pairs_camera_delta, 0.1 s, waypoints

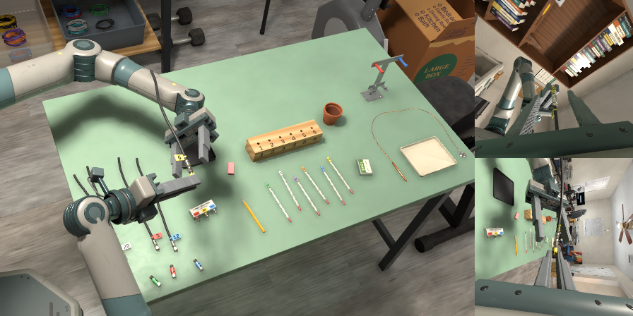R -102 55 1151, 71 -22 67, 50 -51 -70, 11. L -108 18 1180, 7 62 -78, 82 -48 -31, 66. Camera 2071, 11 -59 -80

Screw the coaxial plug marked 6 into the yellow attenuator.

R: position x=+0 y=+0 z=-1 rotation rx=+0.3 ry=+0.1 rz=-0.2 grip=-11 | L: position x=+0 y=-1 z=+0 rotation rx=+1.5 ry=+3.4 rz=-1.6 grip=-50
